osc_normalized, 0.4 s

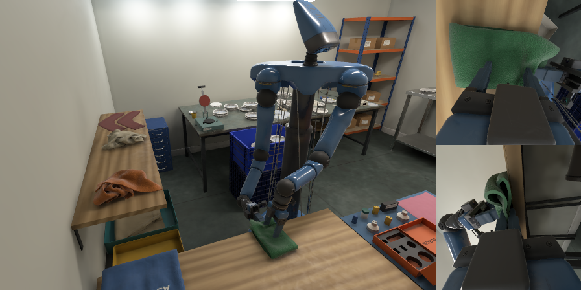R 550 -167 810, 81 57 14, 11 8 -99, 7. L 604 -125 838, 13 -19 -97, -82 -57 0, 71. Base. Camera 1466 -145 1676, -87 -23 -44, -25 97 -2

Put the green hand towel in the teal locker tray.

[-0.001, -0.002, 0.051, 0.000, 0.000, 0.000, 0.33, 0.000, 0.000, 0.000, 0.000, 0.000, 0.000, -0.51, 0.000, 0.000, 0.000]
